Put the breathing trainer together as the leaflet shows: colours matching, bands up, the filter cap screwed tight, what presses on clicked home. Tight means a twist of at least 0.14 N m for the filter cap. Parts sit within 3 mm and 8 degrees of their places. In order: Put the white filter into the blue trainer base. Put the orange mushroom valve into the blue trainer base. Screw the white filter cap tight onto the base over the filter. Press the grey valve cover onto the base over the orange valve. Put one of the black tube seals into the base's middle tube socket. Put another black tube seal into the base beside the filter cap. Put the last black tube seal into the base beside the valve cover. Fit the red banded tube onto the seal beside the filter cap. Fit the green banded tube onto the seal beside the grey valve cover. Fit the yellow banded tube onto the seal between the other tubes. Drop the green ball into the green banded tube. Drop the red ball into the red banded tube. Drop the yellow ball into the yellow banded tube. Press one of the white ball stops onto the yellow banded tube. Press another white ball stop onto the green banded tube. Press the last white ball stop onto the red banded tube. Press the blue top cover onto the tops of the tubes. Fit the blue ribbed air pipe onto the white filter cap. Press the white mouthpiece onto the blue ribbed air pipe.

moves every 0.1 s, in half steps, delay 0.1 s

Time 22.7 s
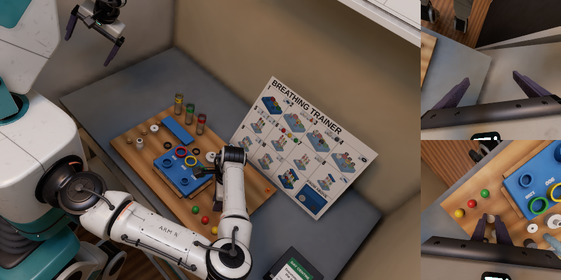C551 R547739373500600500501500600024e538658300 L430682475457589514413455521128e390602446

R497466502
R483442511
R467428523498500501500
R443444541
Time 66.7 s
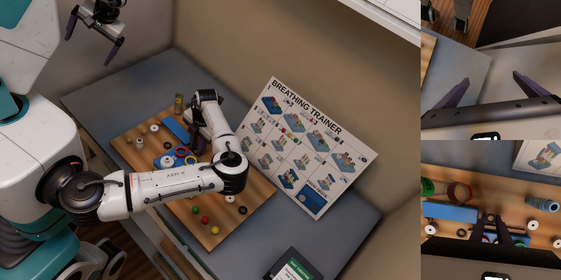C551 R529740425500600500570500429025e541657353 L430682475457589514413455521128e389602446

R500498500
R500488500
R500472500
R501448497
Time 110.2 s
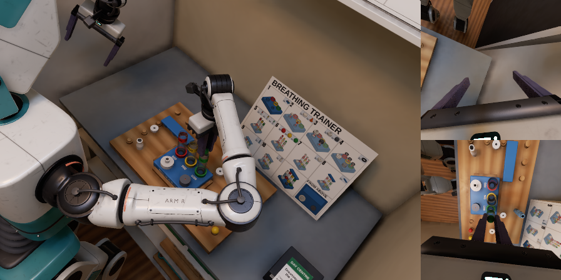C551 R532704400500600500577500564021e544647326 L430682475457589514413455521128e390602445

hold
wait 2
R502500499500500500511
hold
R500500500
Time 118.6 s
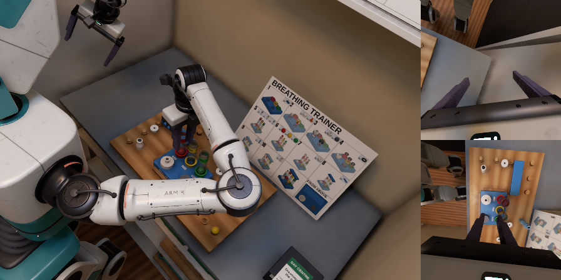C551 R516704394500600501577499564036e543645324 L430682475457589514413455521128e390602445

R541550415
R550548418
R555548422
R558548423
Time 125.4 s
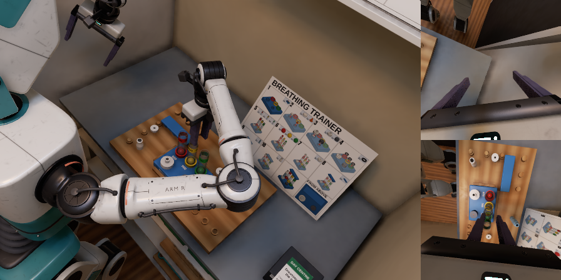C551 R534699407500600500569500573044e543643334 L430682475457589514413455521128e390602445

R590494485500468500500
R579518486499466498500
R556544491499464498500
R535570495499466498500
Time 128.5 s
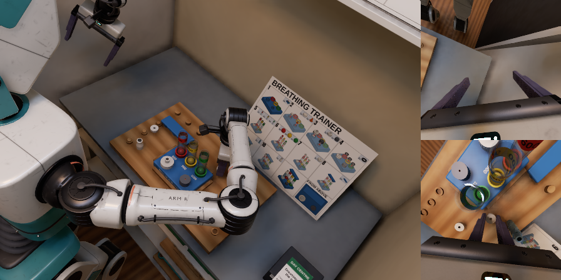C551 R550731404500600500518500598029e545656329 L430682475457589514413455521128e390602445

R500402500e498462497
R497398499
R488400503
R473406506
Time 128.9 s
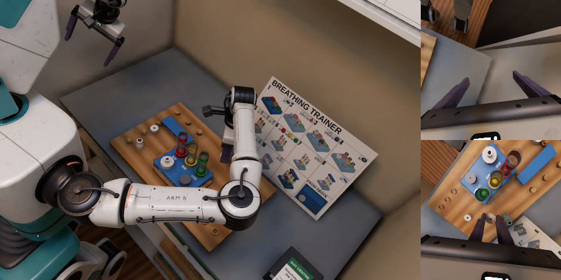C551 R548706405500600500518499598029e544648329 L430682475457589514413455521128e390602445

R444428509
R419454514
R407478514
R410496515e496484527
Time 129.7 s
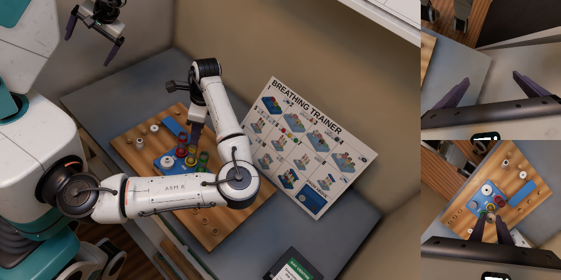C551 R524700409500600500518500598029e543643337 L430682475457589514413455521128e390602445

hold
hold
R500508500
R499518498
R499524498
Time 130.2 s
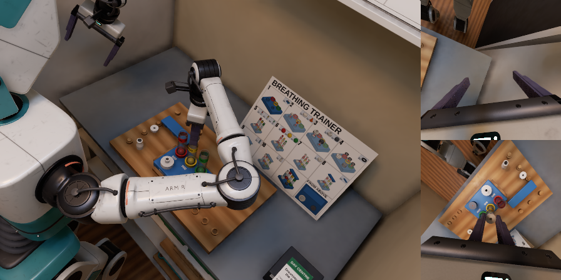C551 R524702408500600500518500598029e543644337 L430682475457589514413455521128e390602445

R500522500
R500520500
R500522500
R500524500
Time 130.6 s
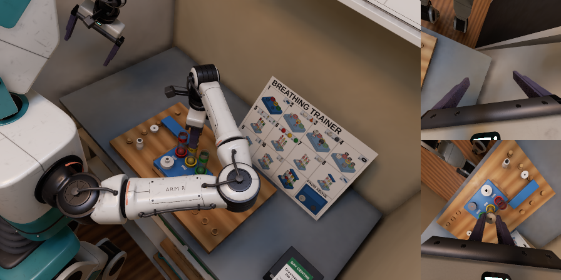C551 R524704408501600501518499598029e543645336 L430681475457589514413455521128e390602445

hold
hold
R500512500
R500502500499500503510
hold
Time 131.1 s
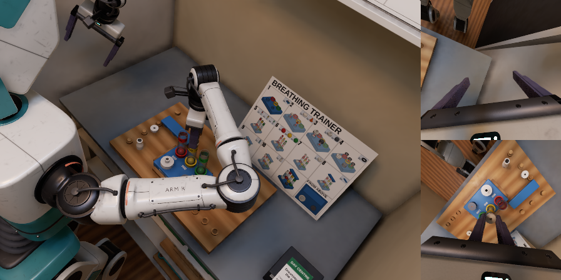C551 R524704408500600500518500598029e543645336 L430682475457589514413455521128e390602445

R500500500
hold
hold
hold
hold
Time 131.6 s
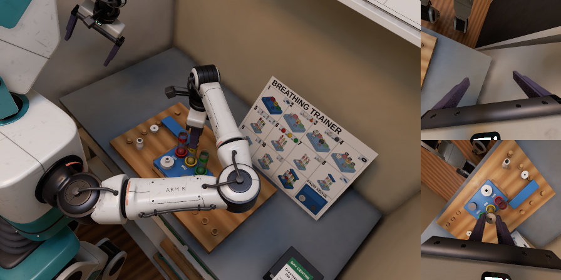C551 R524704408500600500518500598039e543645336 L430682475457589514413455521128e390602445

hold
R500498500
R500486500
R505470497
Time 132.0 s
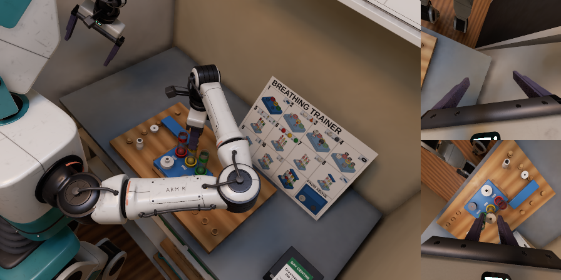C551 R524702408500600500518500598039e543645336 L430682475457589514413455521128e390602445

R523462481
R545466459500500500505
R563490446
R571516440
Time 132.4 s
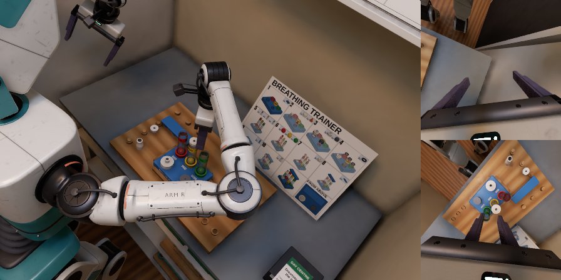C551 R534698399499600501518499598039e543645327 L430682475457589514413455521128e390602445

R573532437e497520436
R573534437e493518433
R573538439499500498500
R569546442
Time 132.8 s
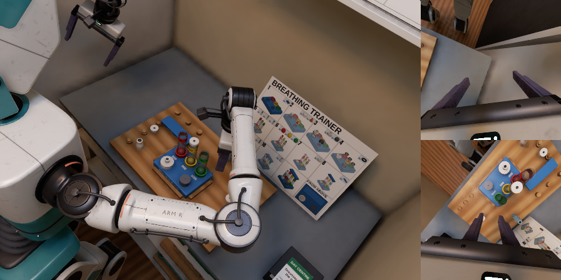C551 R549705387499600500518500598044e542650313 L430682475457589514413455521128e390602445

R555564453
R538582466
R520592483
R507590496
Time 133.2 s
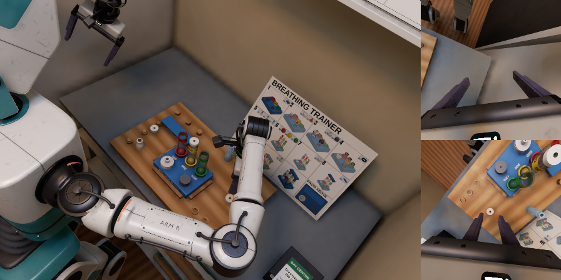C551 R557722379499600500518500598044e541655306 L430682475457589514413455521128e390602445

R502568499
R500542500
R500520500
hold
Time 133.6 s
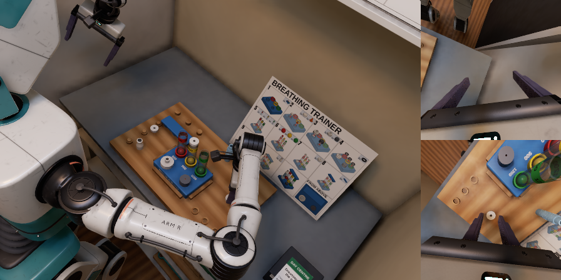C551 R558732379500600500518500598044e541657306 L430682475457589514413455521128e390602445

hold
hold
R500512500
R500524500
R500530500
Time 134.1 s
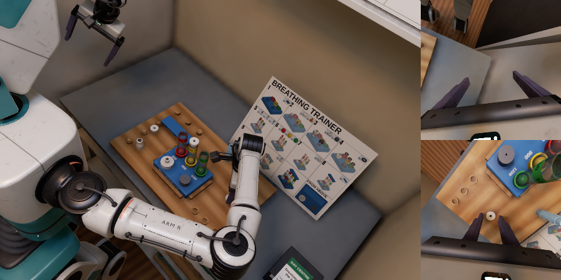C551 R558734379500600500518500598044e541657307 L430682475457589514413455521128e390602445

R502528499
R500516500
R500506500
hold
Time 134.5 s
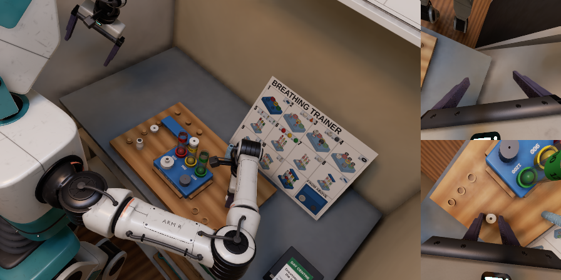C551 R558739379500600500518500598044e541658307 L430682475457589514413455521128e390602445

R500500500500500500471
hold
hold
hold
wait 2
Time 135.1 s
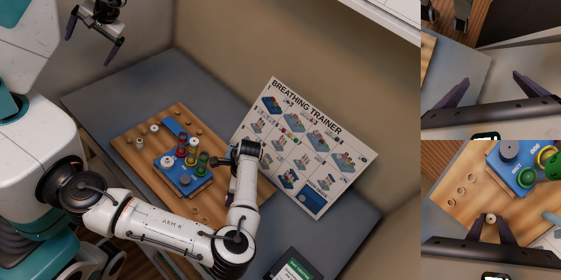C551 R558739379500600500518500598028e541658307 L430682475457589514413455521128e390602445

R500498500
R500484500
R500464500
R500438500
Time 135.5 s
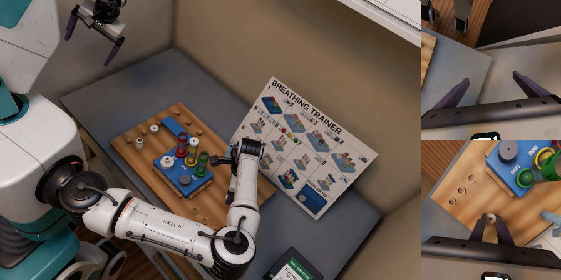C551 R558735379500600500518500598028e541658306 L430682475457589514413455521128e390602445

R500414500e497480495
R497400502e498474501
R491398508
R473410522
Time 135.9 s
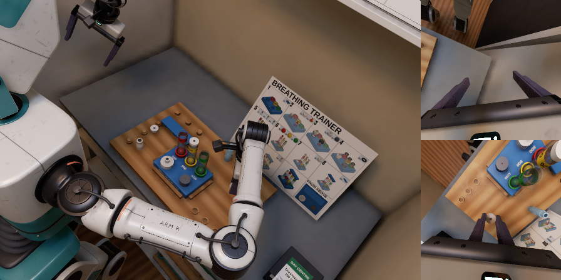C551 R557714380500600500518500598028e541653306 L430682475457589514413455521128e390602445

R454422536
R437442550
R426460559
R424472560
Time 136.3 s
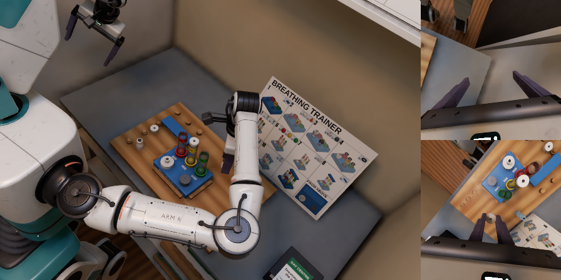C551 R542700392501600499518500598028e543648317 L430682475457589514413455521128e390602445

R428482558
R449498542
R472512523
R490512506
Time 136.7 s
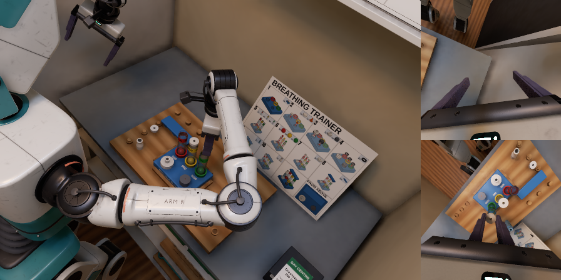C551 R532700399500600500518500598028e544646326 L430682475457589514413455521128e390602445

hold
hold
hold
R501510502
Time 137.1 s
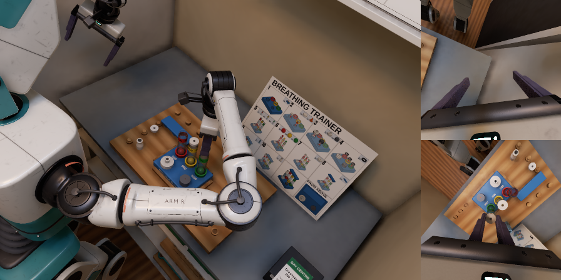C551 R532700399500600500518500598028e544646326 L430682475457589514413455521128e390602445

R500520500
R500524500e500498496
R500522500e500500493
R500518500
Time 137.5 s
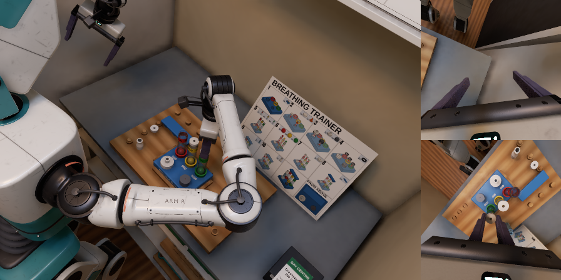C551 R533704399500600500518500598028e544646326 L430682475457589514413455521128e390602445

R500522500
hold
R500522500
hold
hold
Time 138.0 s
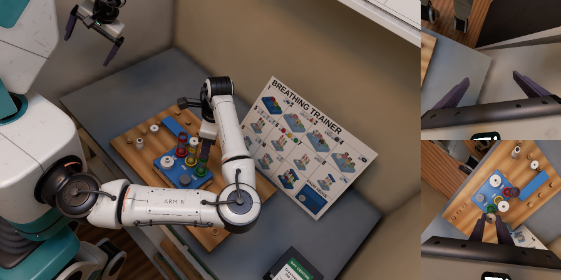C551 R532704399500600500518500598028e544647326 L430682475457589514413455521128e390602445

R500512500
R500502500498500501511
R500500500
hold
hold
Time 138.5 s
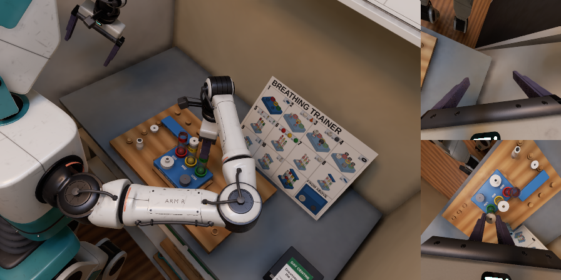C551 R532704399500600500518500598039e544647326 L430682475457589514413455521128e390602445

hold
hold
R500498500
R500484500
R496466500500498500500
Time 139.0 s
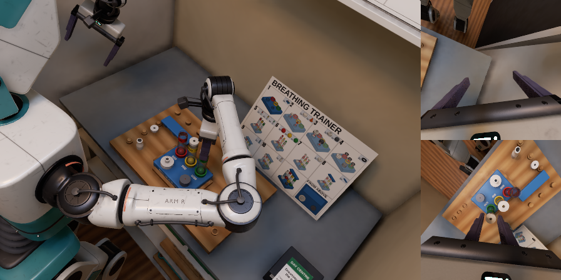C551 R532702399500600500518500598039e544646326 L430682475457589514413455521128e390602445

R472450501501490502500
R444450502500480500505
R422484504500470500500
R408524509500464500500
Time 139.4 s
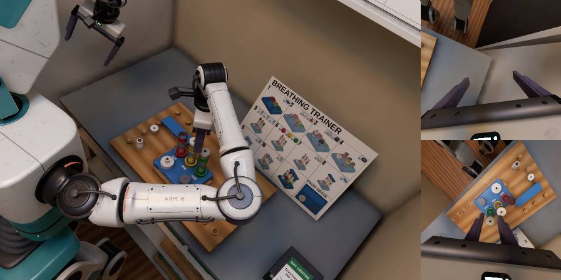C551 R519696400500600500500500600044e543643330 L430682475457589514413455521128e390602445

R409550520500460500500e498500546
R417558536500458500500e496502564
R435558558501458502500e491510579
R453558575499458503500e486516587
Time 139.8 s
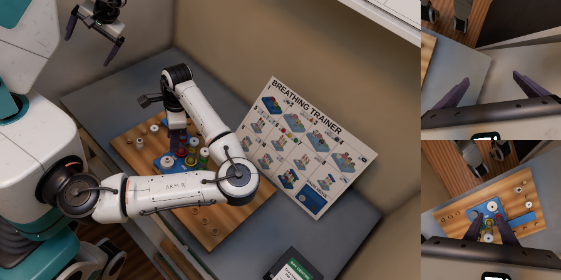C551 R504707408501600500472500596044e542644344 L430682475457589514413455521128e390602445

R463558583501460502500e478518592
R466558588501462502500
R469558589503462501500
R469558589503462501500
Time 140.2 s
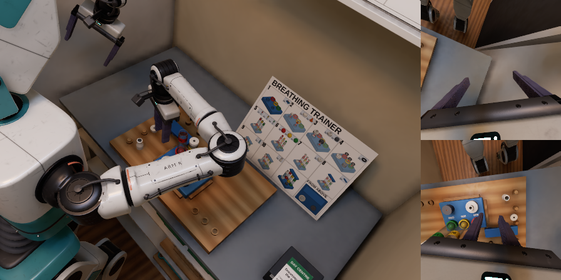C551 R495721429500600499442500582044e536649364 L430682475457589514413455521128e390602445

R470558588502464499500
R473554581502466499500
R480540562503474501500
R488526541503482501500
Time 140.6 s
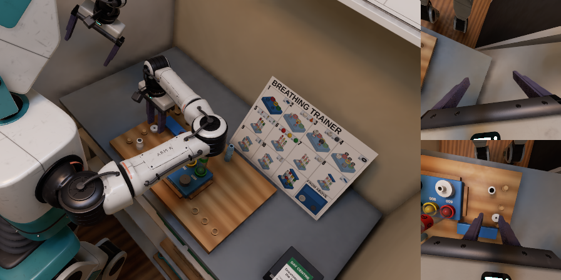C551 R490731443500600499426500567044e527655379 L430682475457589514413455521128e390602445

R497512521
hold
hold
hold
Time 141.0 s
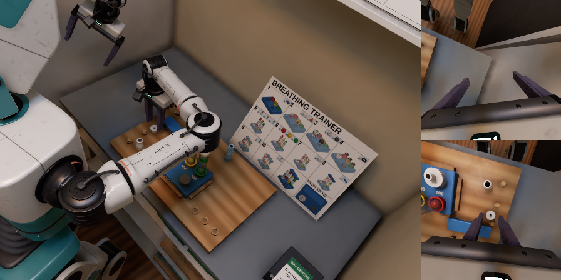C551 R489732445500600500424500565044e526656381 L430682475457589514413455521128e390602445

hold
R500512500
R500524500
R502530499
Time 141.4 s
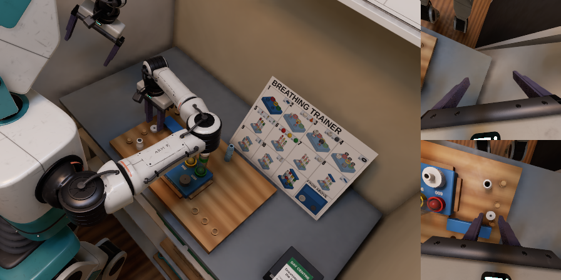C551 R489735446500600500424500565044e526658381 L430682475457589514413455521128e390602445

R502528499502500499471
R500518500
R500506500500500500500
R500500500
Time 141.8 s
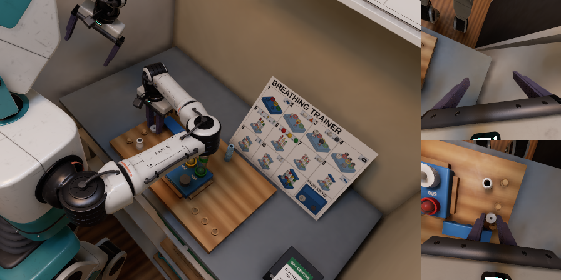C551 R489739445500600500424500565029e526660381 L430682475457589514413455521128e390602445

R500496500
R500482500
R500462500
R500434500
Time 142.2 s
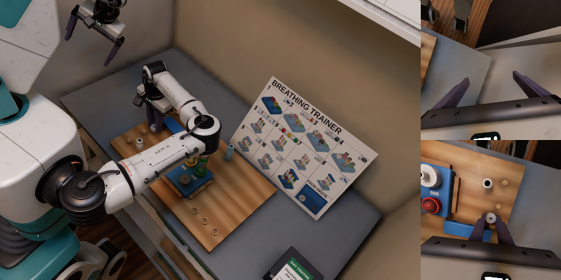C551 R489735446500600500424500565028e526658380 L430682475457589514413455521128e390602445

R502410499
R508398490500506500500
R518400479498514501500
R538416459498530501500e524452456
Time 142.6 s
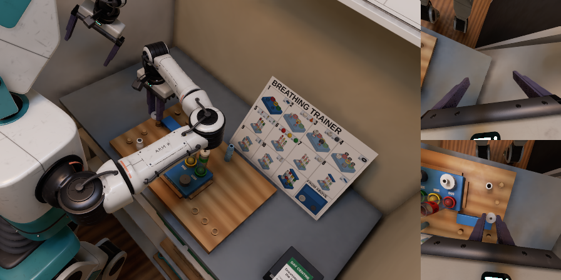C551 R491714443500600501427499569028e528648377 L430682475457589514413455521128e390602445

R555434441498544501500
R564452429498550501500
R568462424498554501500
R570470424497556499500
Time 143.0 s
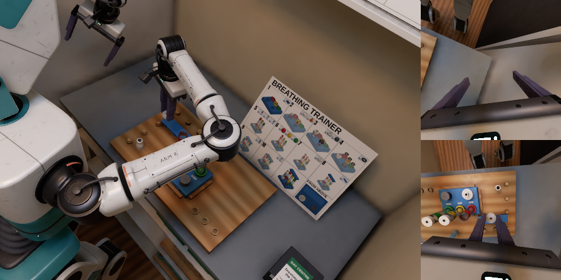C551 R506701427500600501462499592028e537642360 L430682475457589514413455521128e390602445

R565476430497556499500
R546494449497546499500
R525510472500532500500
R511512488500516500500
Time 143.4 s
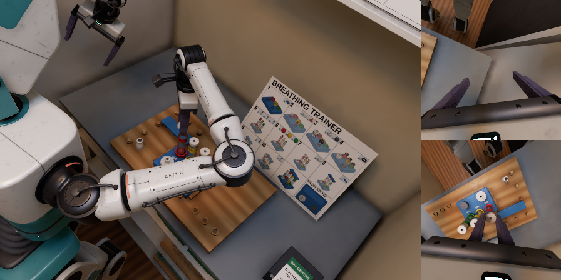C551 R515700418500600501490499599028e541642347 L430682475457589514413455521128e390602445

hold
hold
hold
R500510500499500498500
R501520502
